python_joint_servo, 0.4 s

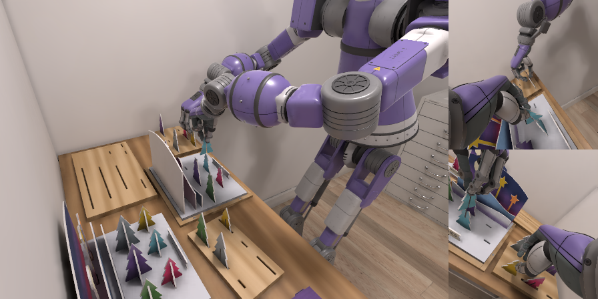R joints 15 53 -17 111 35 -50 23, 446 -295 884, 9 1 -100, 98 16 9, 12, tips 15 33 125, 23 60 126, 6 60 125, -10 41 66. L joints 83 17 -87 83 83 -45 -19, 455 -116 939, -2 -6 -100, -18 98 -6, 0, tips 15 -40 124, 24 -53 125, 6 -54 124, -10 -42 56. Torso joints 507. Base. Camera 697 573 1337, -35 -78 -52, -92 39 3
right.servo_j([0.270, 0.933, -0.300, 1.935, 0.612, -0.877, 0.400])
right.gripper.move(0.012)
right.move_thumb(0.015, 0.033, 0.125)
right.move_index(0.023, 0.060, 0.126)
right.move_middle(0.006, 0.060, 0.125)
right.move_ring(-0.010, 0.041, 0.066)
left.servo_j([1.446, 0.289, -1.518, 1.444, 1.452, -0.792, -0.329])
left.gripper.move(0.000)
left.move_thumb(0.015, -0.040, 0.124)
left.move_index(0.024, -0.053, 0.125)
left.move_middle(0.006, -0.054, 0.124)
left.move_ring(-0.010, -0.042, 0.056)
torso.move(0.507)
base.move(0.000, 0.000, 0.000)

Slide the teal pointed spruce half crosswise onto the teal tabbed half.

right.servo_j([0.260, 0.888, -0.329, 1.863, 0.575, -0.815, 0.375])
left.servo_j([1.426, 0.274, -1.549, 1.401, 1.462, -0.755, -0.356])
left.move_thumb(0.017, -0.053, 0.119)
left.move_index(0.022, -0.046, 0.122)
left.move_middle(0.006, -0.048, 0.122)
left.move_ring(-0.010, -0.042, 0.057)
torso.move(0.508)
